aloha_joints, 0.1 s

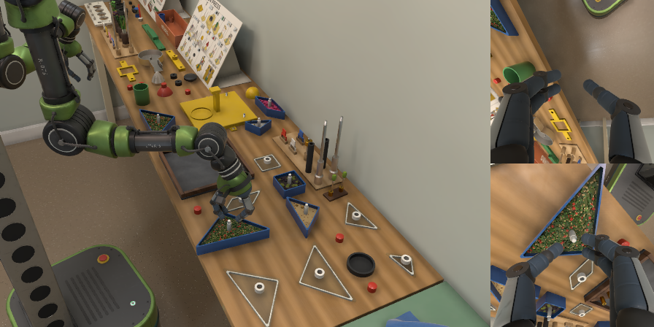R joints 42 -6 100 -11 -61 -161, 362 -489 879, -5 8 -100, -52 85 10, 26, tips 0 -22 145, 12 21 147, -12 21 147. L joints 32 -15 118 -25 -109 -81, 314 377 937, 20 -18 -96, -72 64 -27, 32, tips 0 25 145, 12 -24 147, -12 -24 147. Torso joints 758. Base. Camera -157 -1233 1774, 47 62 -62, 80 -60 0
[0.566, -0.257, 2.064, -0.430, -1.901, -1.411, 0.25, 0.000, 0.025, 0.145, 0.012, -0.024, 0.147, -0.012, -0.024, 0.147, 0.725, -0.108, 1.745, -0.192, -1.063, -2.802, 0.21, 0.000, -0.022, 0.145, 0.012, 0.021, 0.147, -0.012, 0.021, 0.147, 0.758, 0.000, 0.000, 0.000]

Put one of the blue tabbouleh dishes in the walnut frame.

[0.514, -0.259, 2.062, -0.439, -1.899, -1.413, 0.20, 0.000, 0.021, 0.144, 0.012, -0.021, 0.146, -0.012, -0.021, 0.146, 0.724, -0.109, 1.723, -0.187, -1.043, -2.795, 0.14, 0.000, -0.017, 0.145, 0.012, 0.016, 0.147, -0.012, 0.016, 0.147, 0.758, 0.000, 0.000, 0.000]
